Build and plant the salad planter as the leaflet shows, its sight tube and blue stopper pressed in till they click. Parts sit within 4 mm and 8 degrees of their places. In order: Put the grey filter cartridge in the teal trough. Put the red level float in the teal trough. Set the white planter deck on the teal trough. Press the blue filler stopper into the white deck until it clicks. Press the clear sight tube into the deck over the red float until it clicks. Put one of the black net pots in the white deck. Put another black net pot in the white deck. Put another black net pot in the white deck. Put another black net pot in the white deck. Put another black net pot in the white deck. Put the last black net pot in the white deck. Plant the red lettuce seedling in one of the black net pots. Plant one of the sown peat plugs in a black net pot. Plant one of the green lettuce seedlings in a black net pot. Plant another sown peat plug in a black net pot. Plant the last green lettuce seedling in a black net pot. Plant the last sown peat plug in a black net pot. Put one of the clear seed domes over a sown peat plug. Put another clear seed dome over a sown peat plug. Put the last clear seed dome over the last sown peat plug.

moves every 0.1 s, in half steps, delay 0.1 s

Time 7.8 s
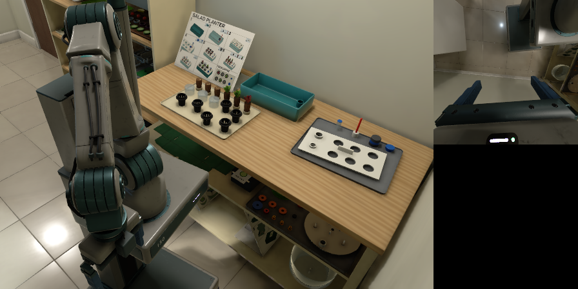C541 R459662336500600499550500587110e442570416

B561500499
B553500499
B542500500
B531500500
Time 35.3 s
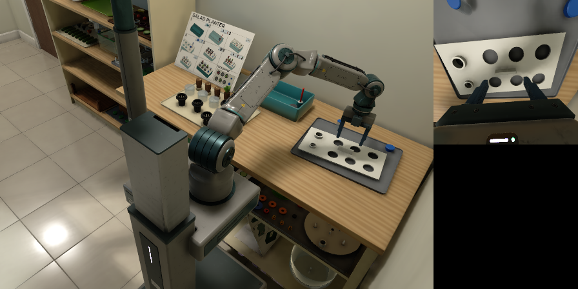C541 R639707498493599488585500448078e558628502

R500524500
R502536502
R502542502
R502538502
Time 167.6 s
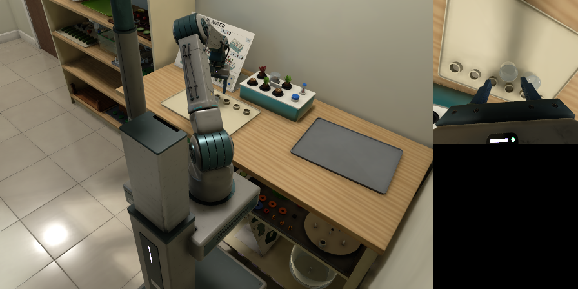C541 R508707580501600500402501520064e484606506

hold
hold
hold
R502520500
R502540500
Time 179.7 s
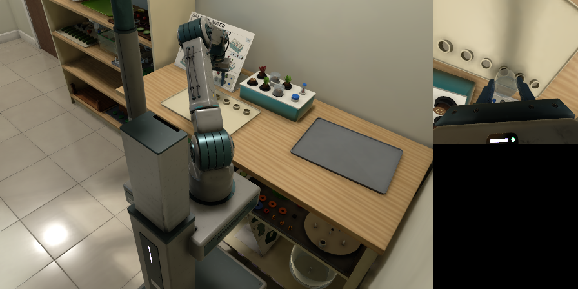C541 R511703595501600507402500518048e488612511

R608460515500496500500
R610464515500496500500
R612472517500494500500
R608482517500494500500
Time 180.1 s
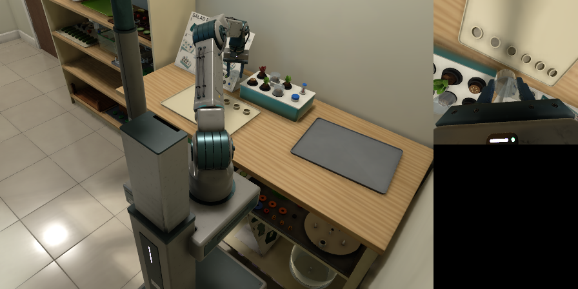C541 R533694598501600507401500515048e501614514

R590490515
R568496510
R538498505
hold
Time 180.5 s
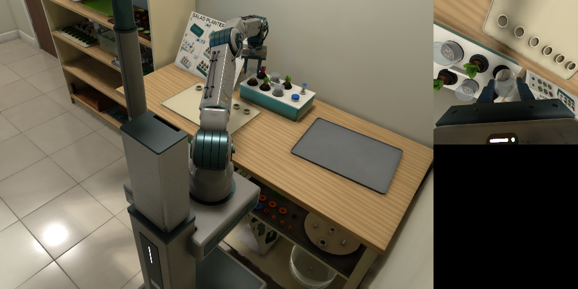C541 R551692600500600507401500512048e514621517

hold
hold
hold
R498512498508500498500
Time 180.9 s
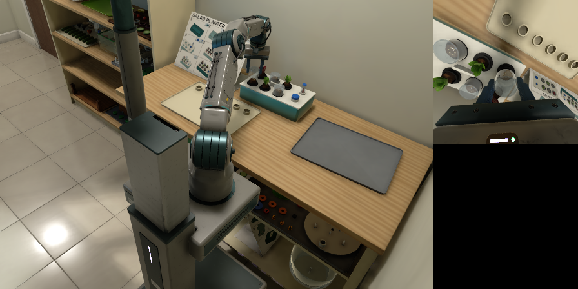C541 R553692601501600507401500512048e515622518

R498524496516500498500
R496530496520500499500
R498526494520500497500
R500520496
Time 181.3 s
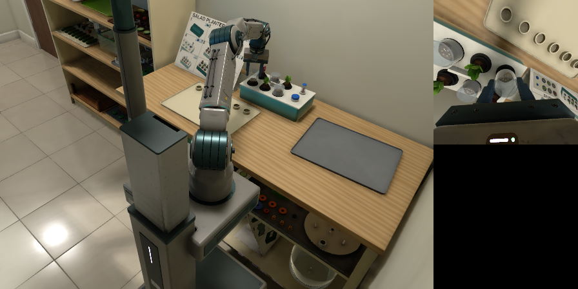C541 R553695600501599515401500512048e513617515

R500512498
R500508502
R500504504
R500500504
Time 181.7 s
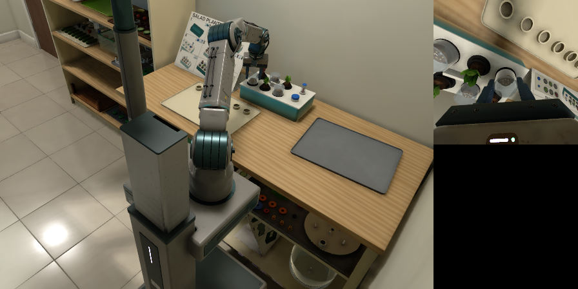C541 R553699600503598521401500512048e512614514

R502502504
R502506504494500502500
R500506504488500502500
R500506504484500502500
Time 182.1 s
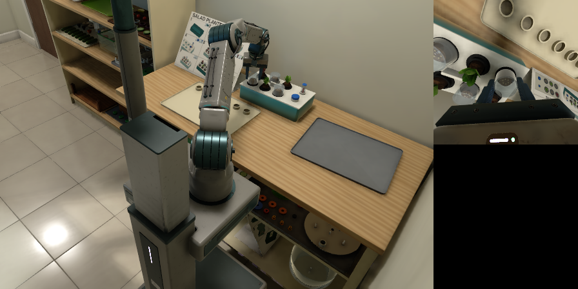C541 R553699601502598519401500512048e512616515

R500508502484500504500
R502508500488500504500
R502506498492500502500
R502502496
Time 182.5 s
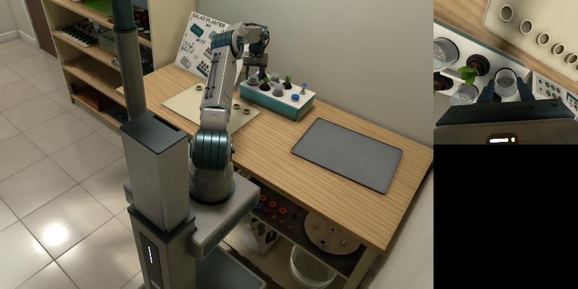C541 R553700601501600509401500512048e515624518

hold
hold
R500502500
hold
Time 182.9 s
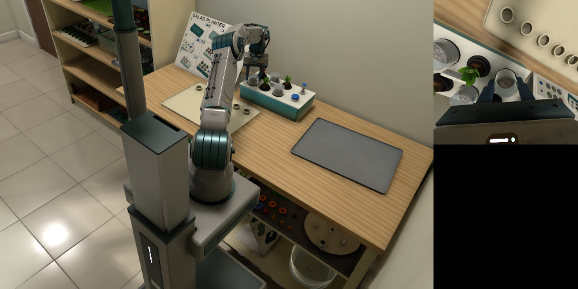C541 R553701601501600507401500512048e515625519

hold
R500502500500500500511
hold
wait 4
R500482500
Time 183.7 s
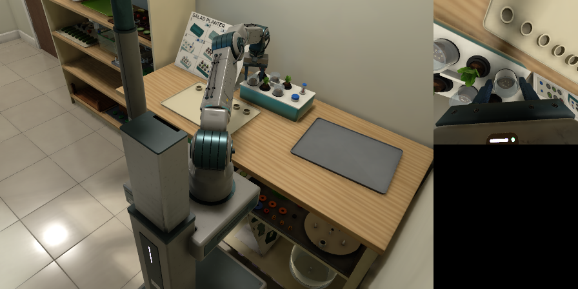C541 R553701601501600507401500512059e515625519

R500460500
R500434498e494480490
R498418490
R491406476
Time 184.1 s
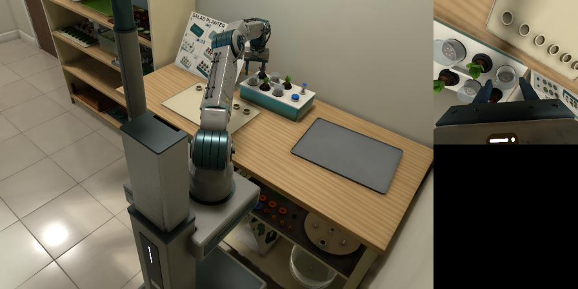C541 R553692600501600507401500512059e515623518

R487404458
R484418446
R484440444
R487470462
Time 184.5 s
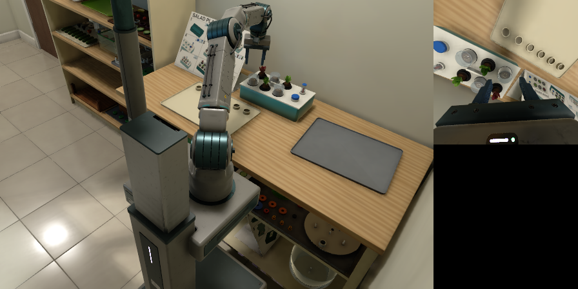C541 R550675592501600507401500512059e511610511

R496488484
hold
hold
hold
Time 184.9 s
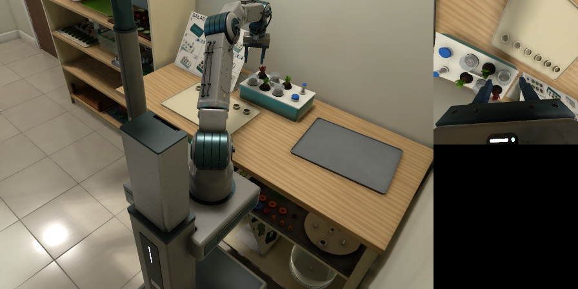C541 R549673589501600507401500512059e509604506

hold
hold
hold
hold
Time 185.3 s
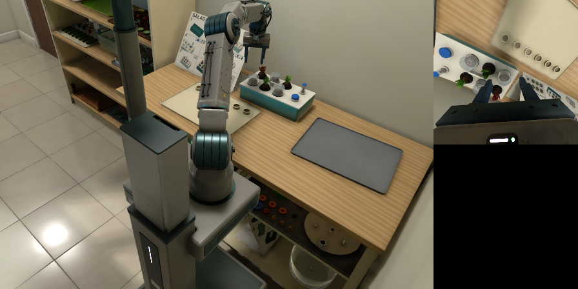C541 R549672589501600507401500512059e509604507

hold
hold
hold
hold
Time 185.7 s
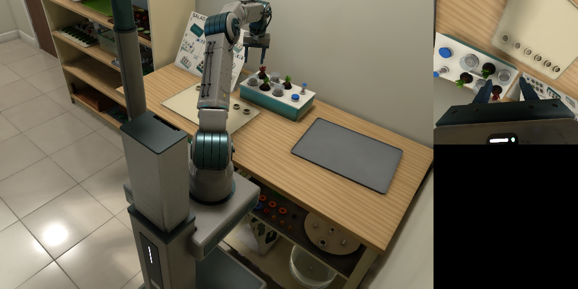C541 R549672589501600507401500512059e509604507

done
